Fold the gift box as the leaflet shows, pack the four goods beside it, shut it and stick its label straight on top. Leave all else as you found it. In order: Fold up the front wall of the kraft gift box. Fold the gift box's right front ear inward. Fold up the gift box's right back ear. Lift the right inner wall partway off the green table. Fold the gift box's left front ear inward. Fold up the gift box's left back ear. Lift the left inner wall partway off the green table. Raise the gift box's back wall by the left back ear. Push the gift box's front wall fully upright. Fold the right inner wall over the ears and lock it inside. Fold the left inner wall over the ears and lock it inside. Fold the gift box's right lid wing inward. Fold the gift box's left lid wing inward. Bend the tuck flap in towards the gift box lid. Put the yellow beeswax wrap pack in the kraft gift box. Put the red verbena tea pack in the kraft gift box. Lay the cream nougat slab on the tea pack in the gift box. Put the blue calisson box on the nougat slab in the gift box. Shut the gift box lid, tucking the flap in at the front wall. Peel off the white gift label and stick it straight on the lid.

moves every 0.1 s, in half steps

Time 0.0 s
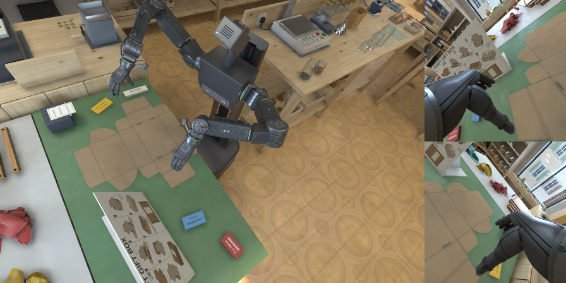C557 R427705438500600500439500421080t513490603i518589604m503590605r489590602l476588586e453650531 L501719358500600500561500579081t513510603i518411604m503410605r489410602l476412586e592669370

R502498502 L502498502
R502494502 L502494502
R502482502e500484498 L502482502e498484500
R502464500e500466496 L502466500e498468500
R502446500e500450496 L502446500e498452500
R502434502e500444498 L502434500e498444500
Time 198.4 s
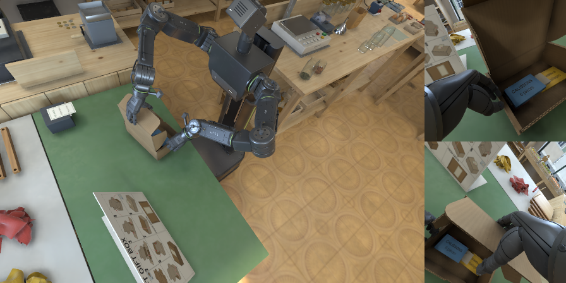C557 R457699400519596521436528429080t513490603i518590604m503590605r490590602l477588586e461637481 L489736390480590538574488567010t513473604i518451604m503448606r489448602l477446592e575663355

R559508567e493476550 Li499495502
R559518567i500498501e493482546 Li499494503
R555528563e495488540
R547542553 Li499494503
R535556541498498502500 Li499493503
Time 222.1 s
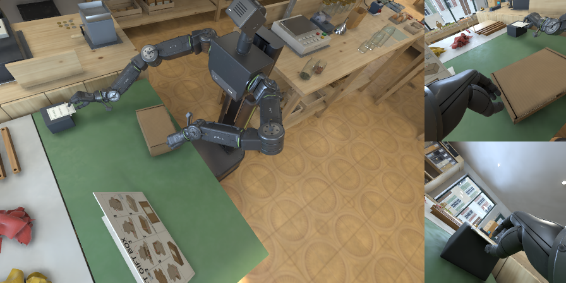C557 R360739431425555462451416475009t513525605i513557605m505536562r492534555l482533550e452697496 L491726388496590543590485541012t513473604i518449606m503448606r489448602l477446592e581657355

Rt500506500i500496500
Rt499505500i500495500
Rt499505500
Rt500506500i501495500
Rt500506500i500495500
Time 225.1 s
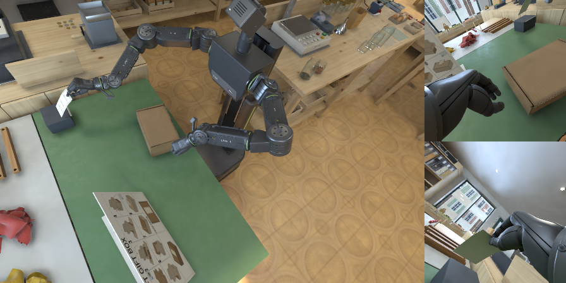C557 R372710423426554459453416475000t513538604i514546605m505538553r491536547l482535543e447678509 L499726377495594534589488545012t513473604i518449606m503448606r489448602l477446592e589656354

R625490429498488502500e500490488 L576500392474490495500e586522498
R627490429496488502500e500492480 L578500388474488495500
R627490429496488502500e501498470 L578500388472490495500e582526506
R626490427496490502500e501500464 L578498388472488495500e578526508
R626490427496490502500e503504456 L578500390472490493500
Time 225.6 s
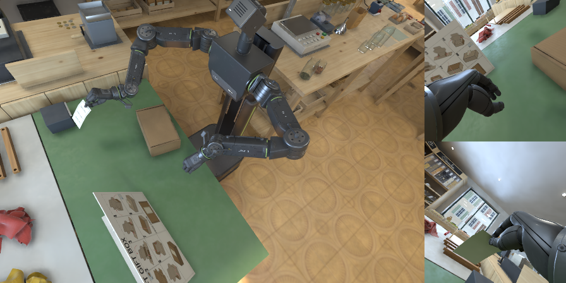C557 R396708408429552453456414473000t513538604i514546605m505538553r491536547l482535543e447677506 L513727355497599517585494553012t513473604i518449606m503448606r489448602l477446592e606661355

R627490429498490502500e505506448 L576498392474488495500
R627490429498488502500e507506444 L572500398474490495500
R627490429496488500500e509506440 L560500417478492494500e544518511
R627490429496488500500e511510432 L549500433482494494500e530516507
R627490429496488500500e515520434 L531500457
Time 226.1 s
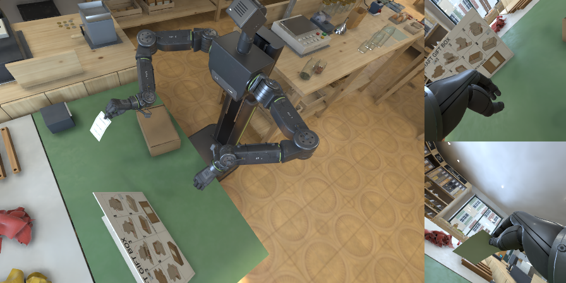C557 R421706394432550447458413472000t513538604i514546605m505538553r491536547l482535543e448678496 L526727336500600502581499558012t513473604i518449606m503448606r489448602l477446592e617664357

R625490429496490502500e521544434
R625490429496490502500e527566437
R625490431496490502500e535582437 L502498500498498500500
R625490431496488502500e543590437
R625490431496488502500e553594435
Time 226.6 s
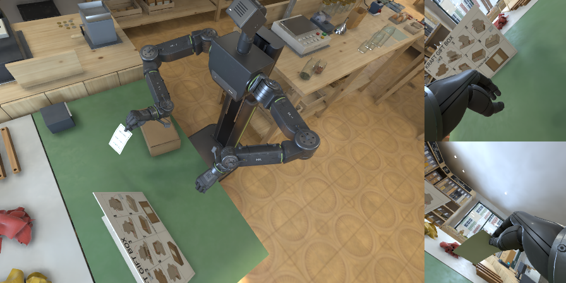C557 R445704379435548441462412471000t513538604i514546605m505538553r491536547l482535543e454689483 L527727334500600500581500559012t513473604i518449606m503448606r489448602l477446592e619665357

R625490431496488502500e563594433
R623490431496490502500e575594430
R621490433496490502500e585590432
R615490438496490502500e593584436
R597490448496492502500e587570446
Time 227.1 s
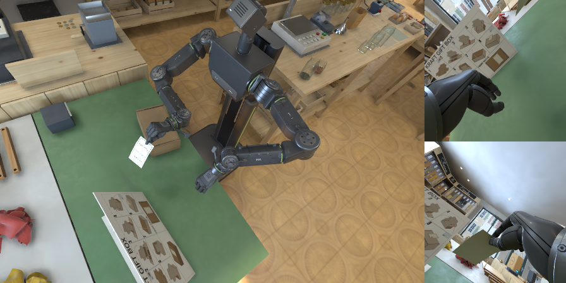C557 R469702365439546436465412470000t513538604i514546605m505538553r491536547l482535543e468707470 L527727334500600500581500559012t513473604i518449606m503448606r489448602l477446592e619665357

R577492460496494502500e573554458 L500498504
R549494475e549534473
hold
hold
R504498502
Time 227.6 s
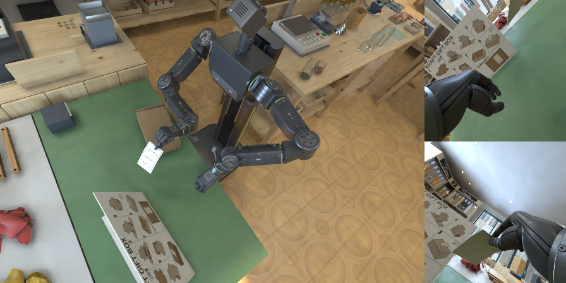C557 R477702361440545434466411470000t513538604i514546605m505538553r491536547l482535543e477714465 L527727334500600500581500559012t513473604i518449606m503448606r489448602l477446592e619665357

R502498502500498500500t502509497i502488495r500501499
hold
hold
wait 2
R498500506 L500498504
L498496504
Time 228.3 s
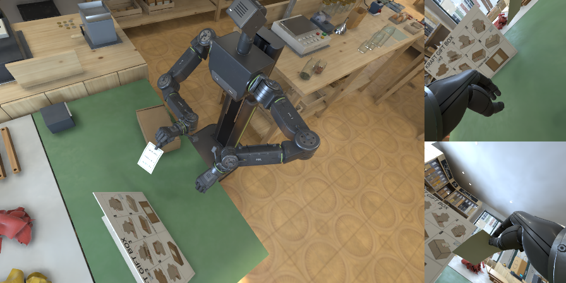C557 R477702361441545434466411470000t513538604i514546605m505538553r491536547l482535543e477714465 L527727334500600500581500559012t513473604i518449606m503448606r489448602l477446592e619665357

R498500506
hold
L500498504
R500498504
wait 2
B499501497
B494504486
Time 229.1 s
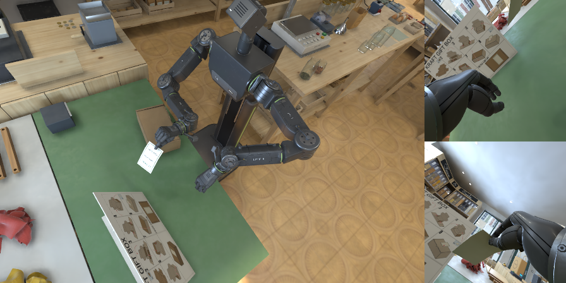C557 R477702361441545434466411470000t513538604i514546605m505538553r491536547l482535543e477714465 L527727335500600500581500559012t513473604i518449606m503448606r489448602l477446592e618665357

B486508472
B479513458
B474517446
B470520436
B467522430
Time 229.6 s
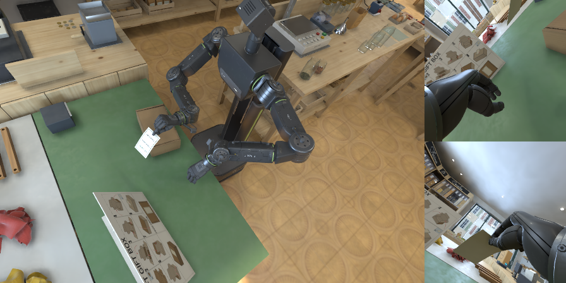C557 R472702380430545444461411476000t513538604i514546605m505538553r491536547l482535543e489714483 L516727346500600500589500545012t513473604i518449606m503448606r489448602l477446592e611665353

B466523427
B466523427
B467522431
B471520438
B475516447
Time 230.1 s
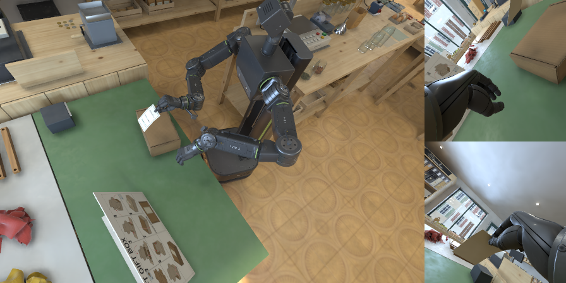C557 R470702411418545464457411487000t513538604i514546605m505538553r491536547l482535543e514714505 L505727366500600500598500520012t513473604i518449606m503448606r489448602l477446592e597665348

B481512459
B487508474
B495504488
hold
hold
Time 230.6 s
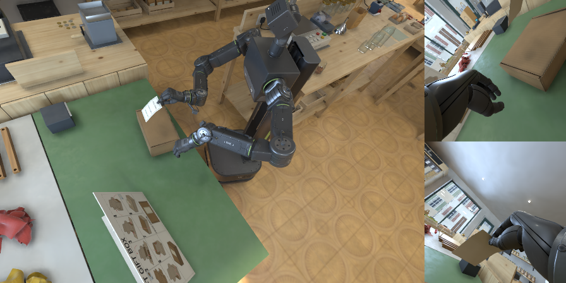C557 R471702421415545472455411491000t513538604i514546605m505538553r491536547l482535543e523714511 L501727373500600500599500511012t513473604i518449606m503448606r489448602l477446592e592665347

hold
hold
hold
hold
hold
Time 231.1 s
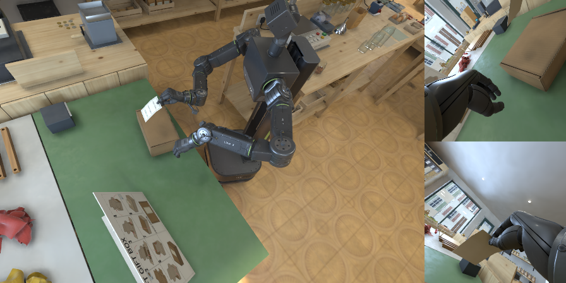C557 R471702420415545472455411490000t513538604i514546605m505538553r491536547l482535543e523714511 L501727373500600500599500512012t513473604i518449606m503448606r489448602l477446592e592665347

hold
hold
hold
R504524502e518526498 L488496510500508500500t500503501i500497500m500497500r500497500l500497500
R504552502e530540497 L474492519502518498500
R504570504 L455490527502530498500
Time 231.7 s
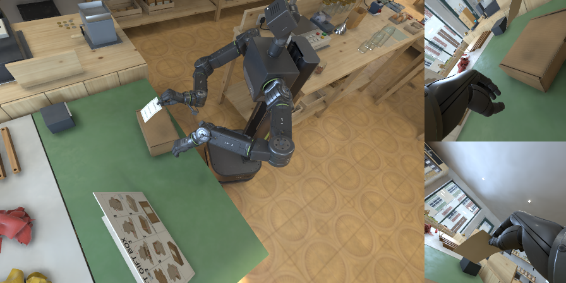C557 R471705420416545472455411491000t513538604i514546605m505538553r491536547l482535543e525717511 L500727374500600500600500508016t513475605i518447606m503447606r489446602l477444592e591664348

R502570504500502500500 L441486535502540496500t500501500
R502550504 L431484541502546498500
L427482544504548498500
L425482544504550496500
L425482544504550496500
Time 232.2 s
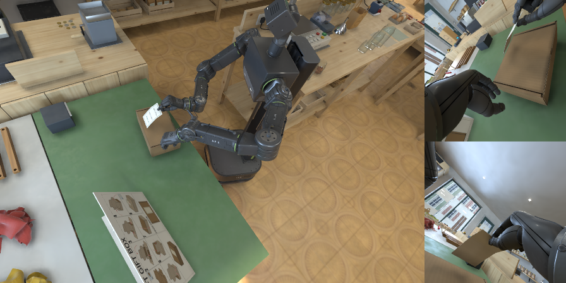C557 R471714421415545472455411491000t513538604i514546605m505538553r491536547l482535543e528721511 L487724381504600502598496479018t513476605i518446606m503446606r489445602l477443592e577662352

L425482546504550498500
R502500502 L425484546504550498500
L429484546504548498500
L433486543504544498500
L445488537504538498500
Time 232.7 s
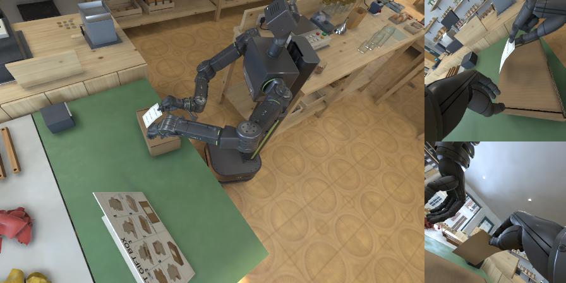C557 R471714420415545472455411491000t513538604i514546605m505538553r491536547l482535543e528721511 L472721388508600502586494449018t513476605i518446606m503446606r489445602l477443592e560665361

L459490529502530500500
L474492519
hold
L498496506500504500500
hold
